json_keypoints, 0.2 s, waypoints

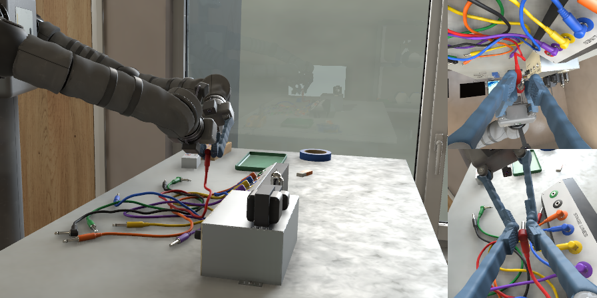R 583 -283 147, 32 83 -45, 94 -34 3, 12. L 595 -249 136, -11 -85 -52, 93 -28 26, 19. Camera 477 -1558 388, 11 98 -18, 99 -11 2
{"right": {"points": [544.5, -383.1, 201.2, 567.4, -277.6, 146.5, 597.7, -288.6, 147.3]}, "left": {"points": [607.9, -147.6, 198.3, 612.6, -254.7, 141.1, 576.5, -243.9, 131.0]}}

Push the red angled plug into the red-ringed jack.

{"right": {"points": [544.3, -383.4, 201.8, 574.0, -280.6, 146.8, 592.7, -287.7, 147.2]}, "left": {"points": [611.3, -119.7, 213.0, 617.7, -226.1, 154.4, 581.9, -215.1, 143.5]}}
